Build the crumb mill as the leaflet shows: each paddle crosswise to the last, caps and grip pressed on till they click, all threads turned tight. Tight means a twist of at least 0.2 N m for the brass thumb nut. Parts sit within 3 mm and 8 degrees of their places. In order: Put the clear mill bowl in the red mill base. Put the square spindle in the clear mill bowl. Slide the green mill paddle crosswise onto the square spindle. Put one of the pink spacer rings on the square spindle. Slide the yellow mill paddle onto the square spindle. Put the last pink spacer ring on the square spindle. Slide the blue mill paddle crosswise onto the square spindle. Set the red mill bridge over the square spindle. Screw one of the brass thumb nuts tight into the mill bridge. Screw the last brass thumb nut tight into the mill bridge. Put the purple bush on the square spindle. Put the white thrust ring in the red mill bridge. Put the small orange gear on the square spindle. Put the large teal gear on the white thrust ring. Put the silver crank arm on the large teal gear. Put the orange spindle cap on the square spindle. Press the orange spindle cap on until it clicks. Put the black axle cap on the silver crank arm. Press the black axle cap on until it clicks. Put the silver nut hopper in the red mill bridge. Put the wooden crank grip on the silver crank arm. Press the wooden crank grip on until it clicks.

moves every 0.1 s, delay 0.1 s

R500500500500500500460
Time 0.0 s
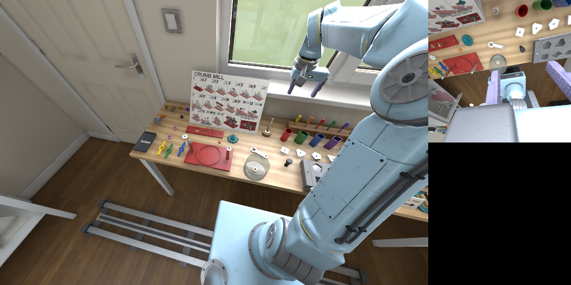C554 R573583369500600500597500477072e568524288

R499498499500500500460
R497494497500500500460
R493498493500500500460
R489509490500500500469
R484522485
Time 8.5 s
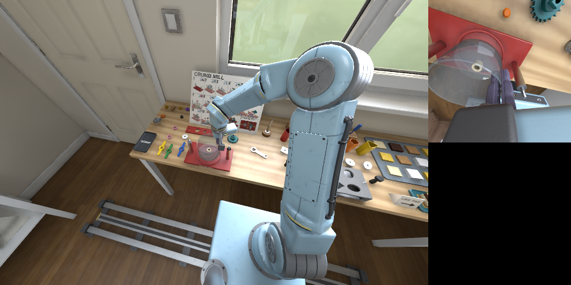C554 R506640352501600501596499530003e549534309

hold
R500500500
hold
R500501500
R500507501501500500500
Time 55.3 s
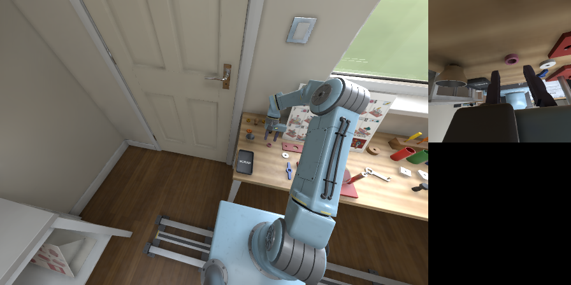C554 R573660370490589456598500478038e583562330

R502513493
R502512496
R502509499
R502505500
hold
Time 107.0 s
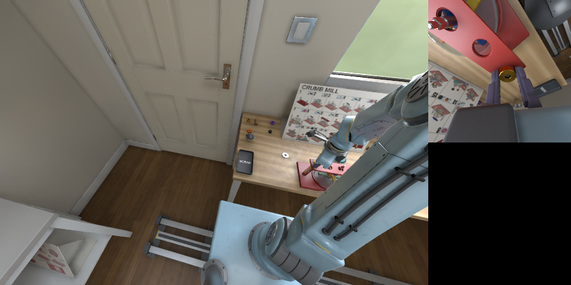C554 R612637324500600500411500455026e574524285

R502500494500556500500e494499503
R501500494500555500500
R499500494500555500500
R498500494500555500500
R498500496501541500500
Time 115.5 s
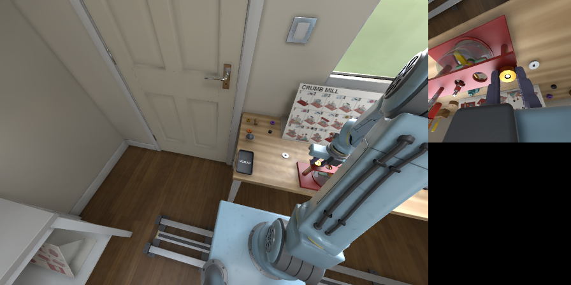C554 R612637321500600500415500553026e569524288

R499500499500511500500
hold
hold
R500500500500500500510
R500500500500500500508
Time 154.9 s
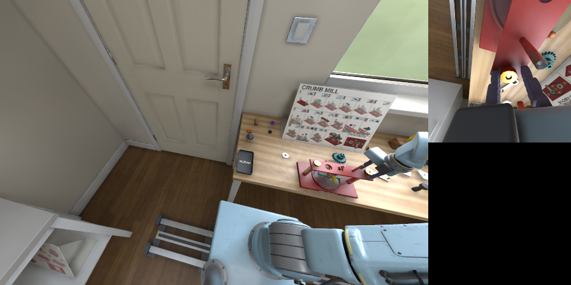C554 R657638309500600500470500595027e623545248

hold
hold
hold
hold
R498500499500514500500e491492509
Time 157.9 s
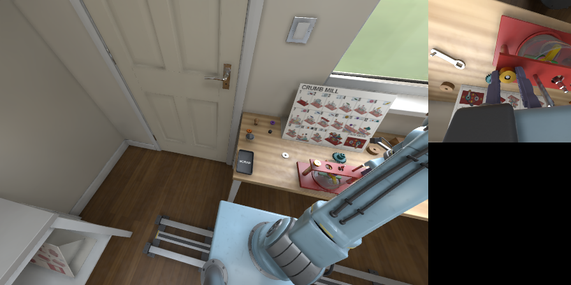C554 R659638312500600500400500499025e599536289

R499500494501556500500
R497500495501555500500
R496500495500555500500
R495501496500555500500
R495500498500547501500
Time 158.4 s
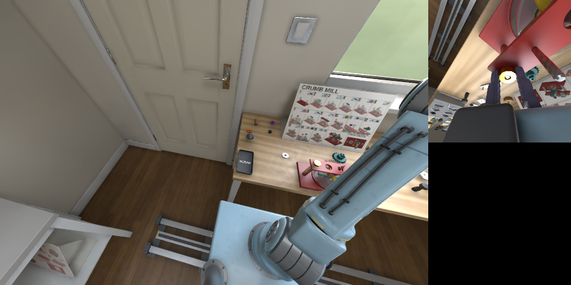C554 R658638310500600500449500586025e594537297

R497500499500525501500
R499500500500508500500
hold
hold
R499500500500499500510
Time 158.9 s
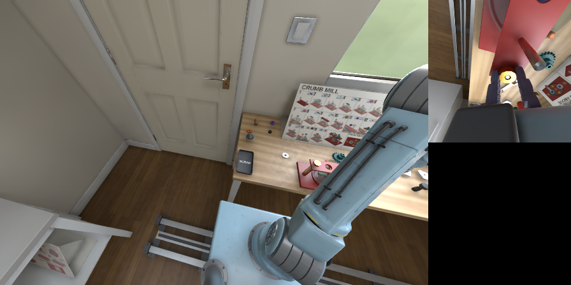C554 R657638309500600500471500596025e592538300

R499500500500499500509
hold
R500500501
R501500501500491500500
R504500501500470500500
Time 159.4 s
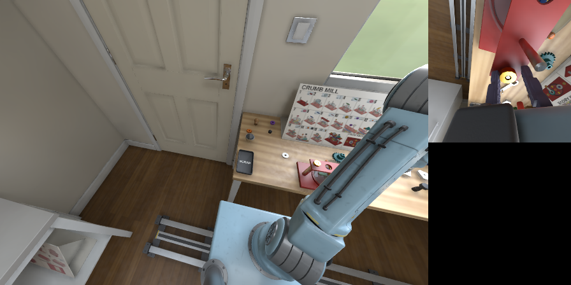C554 R657638309500600500465500594034e592537299

R507500502500452500500e513497481
R507500504500445500500
R505500505500445500500
R503500507500445500500
R502500507500444500500
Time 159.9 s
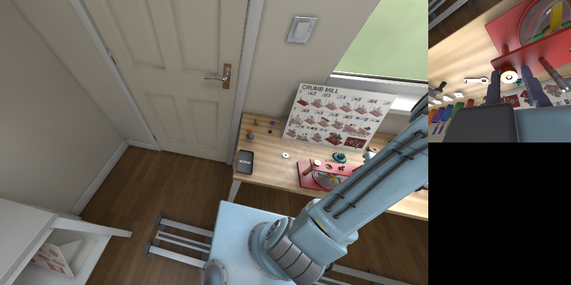C554 R660638311500600500403500524034e599536291

R500500507500444500500
R498500507500444500500
R496500506500444499500e508497485
R495500504500454499500e506497486
R497499502500475500500
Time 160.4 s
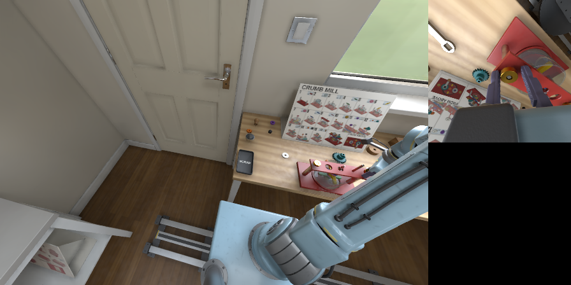C554 R659638315500600500428501430034e603535284

R499500501
hold
hold
R500500499500500500466
hold
R500500500
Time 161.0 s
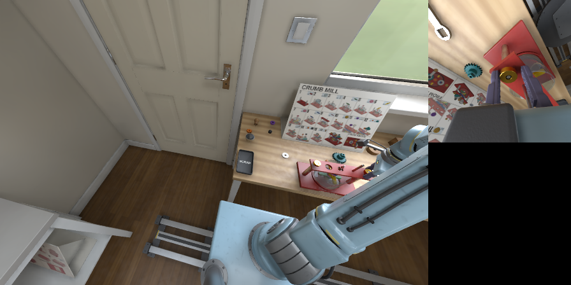C554 R658638315500600500433500426032e603535283

hold
hold
hold
R501500500500507500500
R502500498500525500500
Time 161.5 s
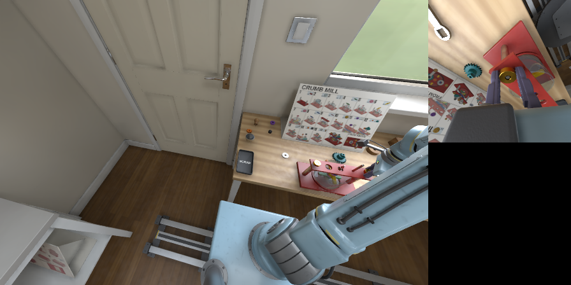C554 R658638315500600500432500427025e603535283

R502500497500540500500
R502500496500545500500
R501500496500546501500
R500500495500546501500
R500500495500545500500
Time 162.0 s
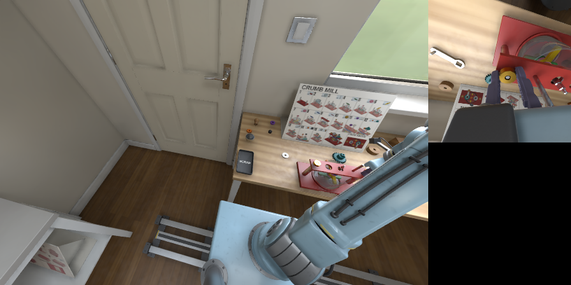C554 R659638312500600500400500493025e599536290

R499500495500546500500e493501509
R498500496501540500500
R498500498501522500500
R499500500500507500500
hold
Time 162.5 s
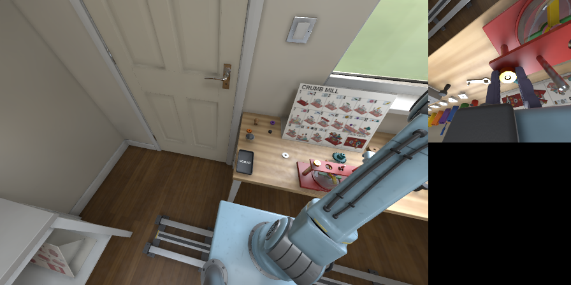C554 R659638311500600500414500551025e597536293

hold
hold
R500500500500501500514
hold
hold
hold
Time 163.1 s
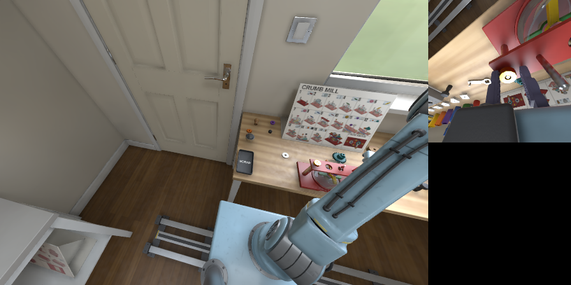C554 R659638311500600500415500552039e597536293

R500498500
R500493499
R501485499500499500500
R501474499500498500500
R499469501499496500500
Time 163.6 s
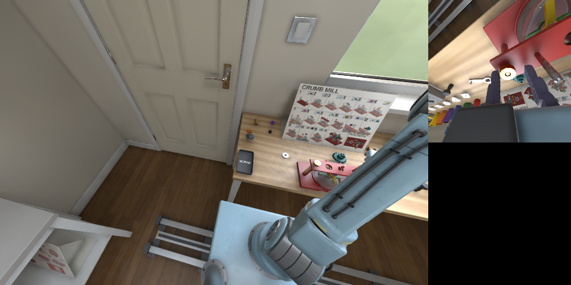C554 R659633310500600500414500551039e594534291

R494472505499493500500
R488482512499490500500
R481494519499486501500
R473503526498482501500
R466510534498478500500
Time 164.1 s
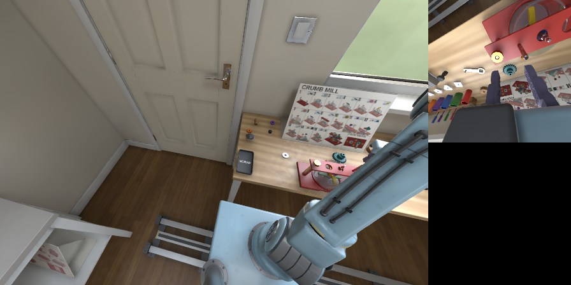C554 R653623317500600499406500534039e588530290

R459512540498475500500
R456513543498473500500
R455513545498472500500e488503515
R454513545497472500500
R456513544497472500500
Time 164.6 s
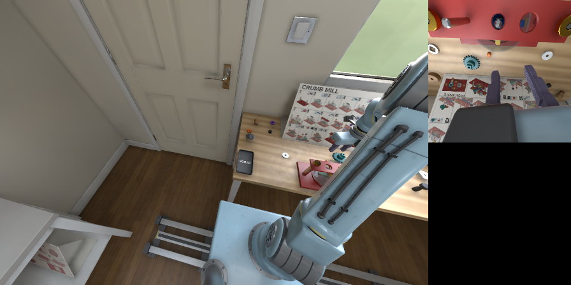C554 R630630339502600494401501486039e580531298

R454514545498471500500
R454514546498471499500
R455513545499472498500
R456513545499472498500
R458513546498471499500
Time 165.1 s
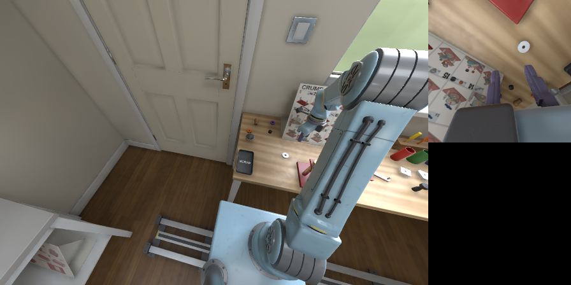C554 R606638363507599493423501437039e571537311

R461515549498471499500
R470518552499470498500e495527532
R482521554499471498500
R496525558499471498500
R504526557500473498500
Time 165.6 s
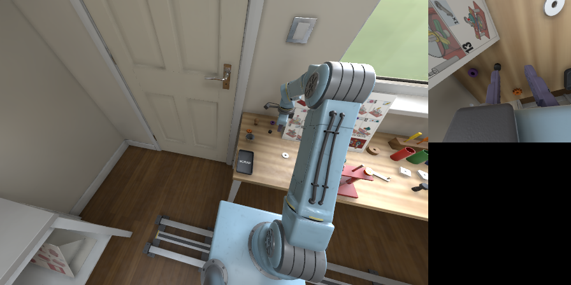C554 R590647391513599495467499406039e568554329

R509524552500476498500
R510519542500481498500
R508513528501488499500
R506507516501493499500
R504502507
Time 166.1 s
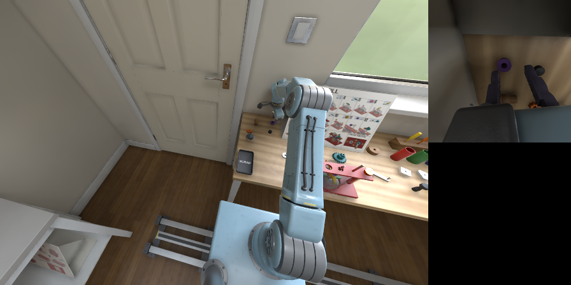C554 R593658413517599500503500400039e571573340

R501501502500499500500
hold
R501500500
hold
hold
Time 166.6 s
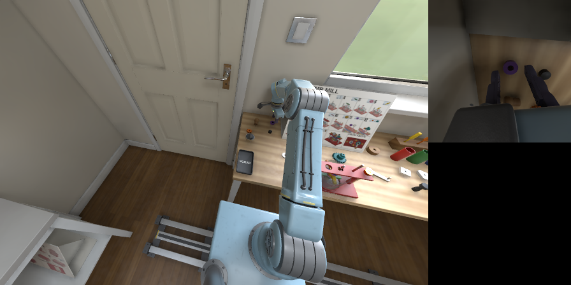C554 R594658414517598500505500400039e571574341

hold
R497508499
R496516498
R497518497
R499513497
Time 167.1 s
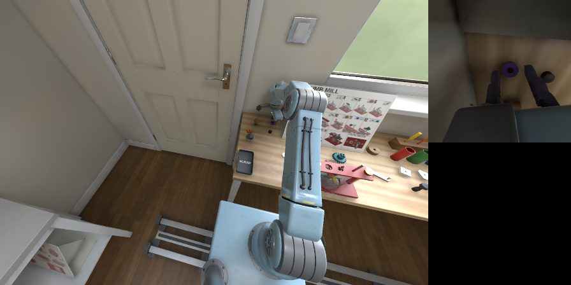C554 R593663414517598500504500400039e571576342

R499507498
hold
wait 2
R500500500500500500461
hold
hold
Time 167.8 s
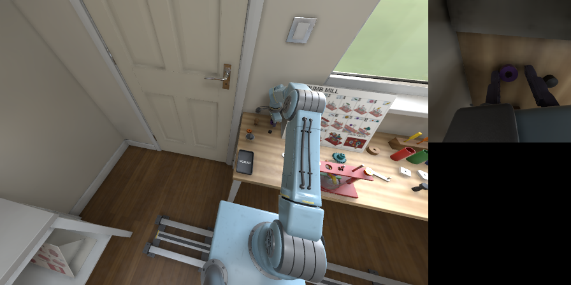C554 R592665413517598500504500400037e571576342

hold
hold
hold
R500496500
R500490498
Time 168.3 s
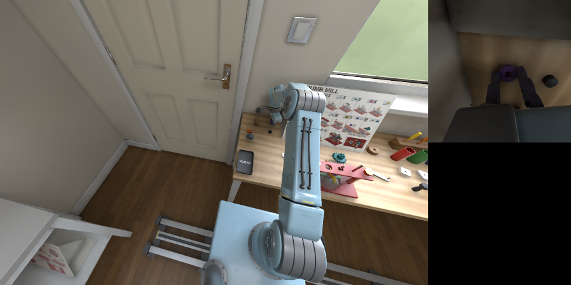C554 R592665413517598500504500400027e571576342

R498486492500499500500
R496485483500497500500
R495482471500495500500e502463478
R495477459500494500500e502454470
R500473450500493500500e503451463
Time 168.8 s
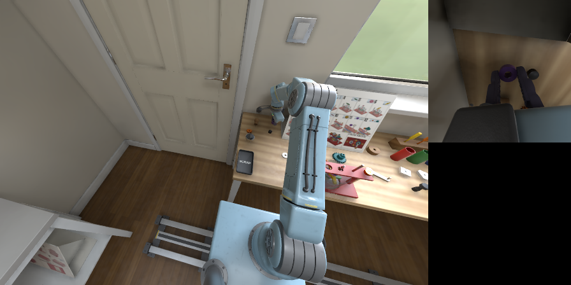C554 R591657404517598502510500400027e571560332

R508474447499492500500
R520477448499492500500
R528478447499492500500
R532479446500491500500
R534480446500491500500
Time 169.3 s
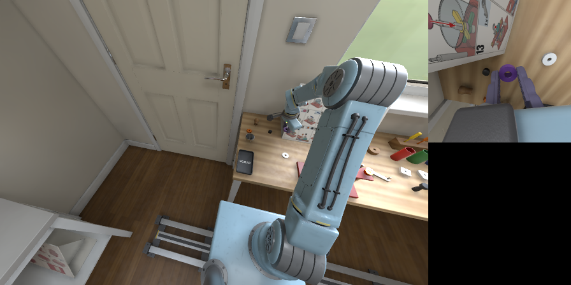C554 R600643375517598504525500403027e577538310

R534479446499491500500
R532480447499491500500
R533479446499491500500
R533479446499492500500
R531480450500492500500
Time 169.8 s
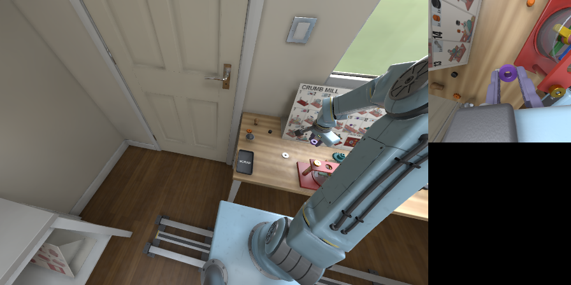C554 R618632346516599507541500409027e581527286

R530481451500492500500
R526484457500493500500
R521489467499494500500
R513496479499496499500
R507505489500498500500
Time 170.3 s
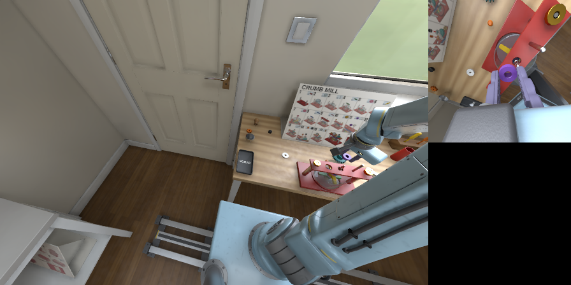C554 R631624324515599509552500415027e581522272

R503508495500499500500
R502506499
R500502500
hold
R500500500
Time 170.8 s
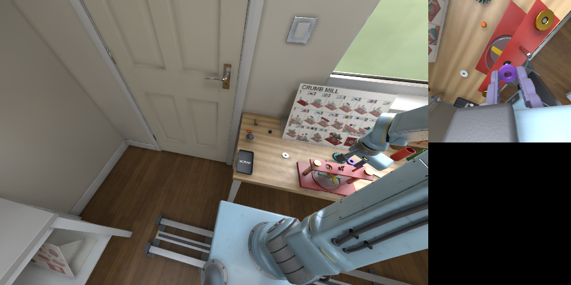C554 R633626322515598509554500416027e582523272

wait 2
R497503498
R494505496
R495508497
R498510498
R500510500e508503501
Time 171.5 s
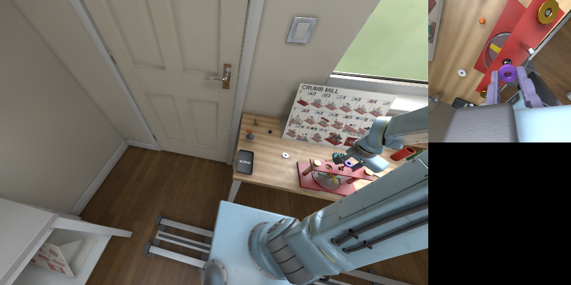C554 R631630320515598509554500416027e583523272

R500509499
R500512499
R499516500
R500516500
R500512499
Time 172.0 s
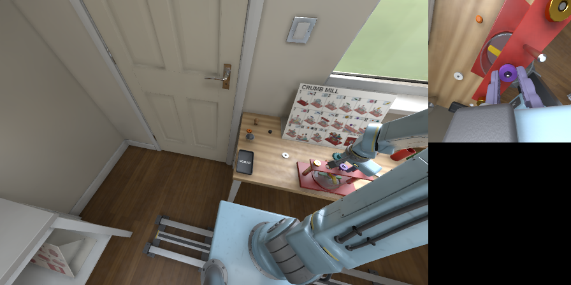C554 R631637320515598509554500416027e587525275

R499507499
hold
R500502500
hold
R500502500500500500510
R500502500500500500509
hold
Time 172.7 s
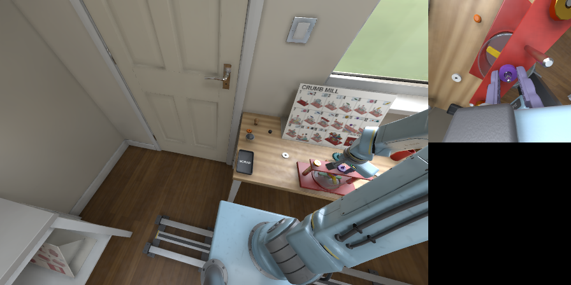C554 R631638320515598509554500416030e588525275

hold
hold
R499500501498500503500
R498497501497500505500
R499493500496500507500
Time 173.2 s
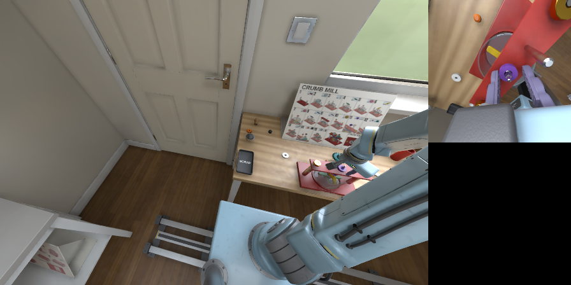C554 R630638320511599507554500416036e589526275

R500491497495500508500
R502495497495500508500
R503499496497500506500
hold
hold
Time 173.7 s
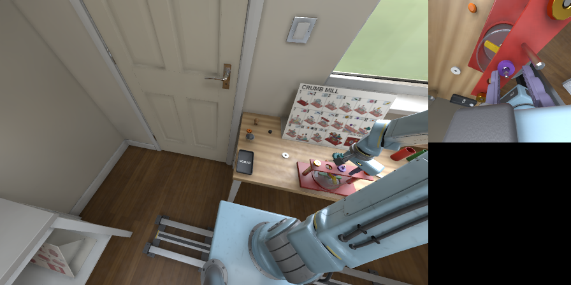C554 R631635319500600500554500416036e592527274

hold
R501500500500500500480
hold
hold
hold
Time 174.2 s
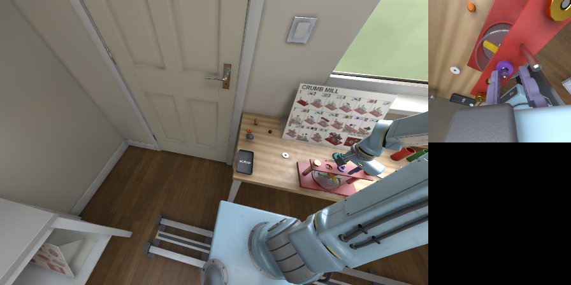C554 R631635319500600500554500416019e592527274

hold
hold
R500501500
R500505500
R500508500
R500510500
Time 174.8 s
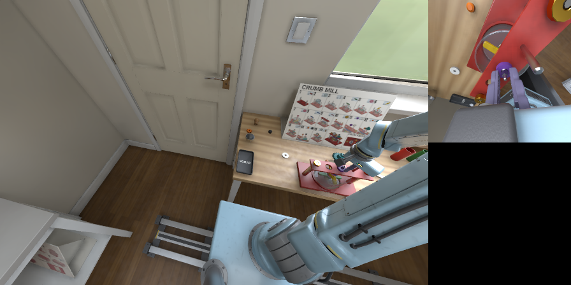C554 R631636319500600501554500416016e593527275

R500513500
R500517500
R500518500
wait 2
R500510500500500501528
R500501500
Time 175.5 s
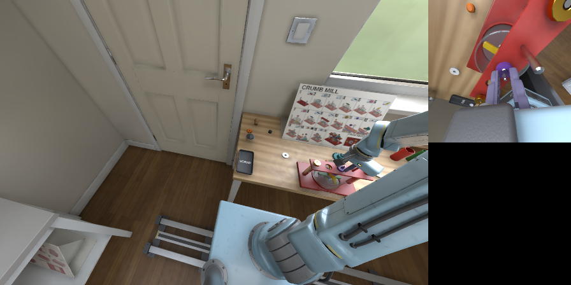C554 R632636319501600500554500416016e593527276

R500488500
R500476500500500500500
R498475501
R495483504
R489492511
